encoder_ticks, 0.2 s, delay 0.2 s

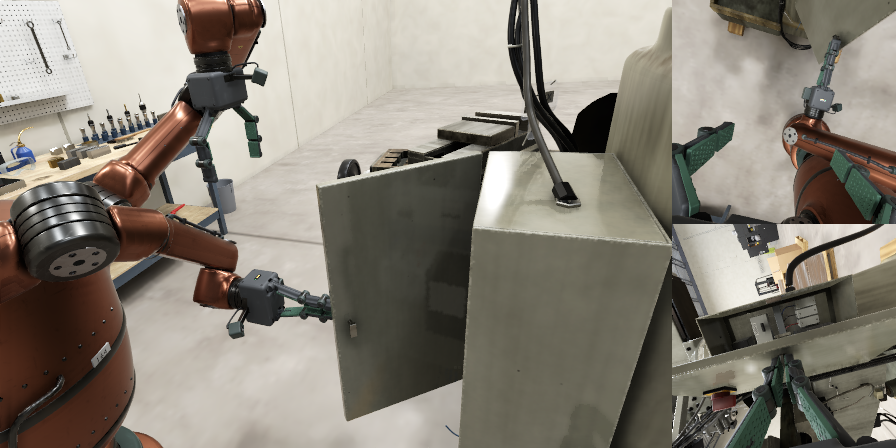R joints 133 -12 -106 79 -138 96 40, 594 262 970, 100 2 0, 0 0 -100, 6. L joints 160 99 -113 104 -55 115 -143, 371 352 1202, 0 0 -100, 0 -100 0, 138. Torso joints 274. Camera 860 -261 1431, -38 81 -44, 92 38 -9
3563,1917,839,2952,477,3140,2507,6,3867,3178,761,3232,1428,3361,421,138,274

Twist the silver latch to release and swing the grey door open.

3565,1920,839,2962,474,3139,2511,25,3868,3179,761,3233,1428,3361,422,138,274
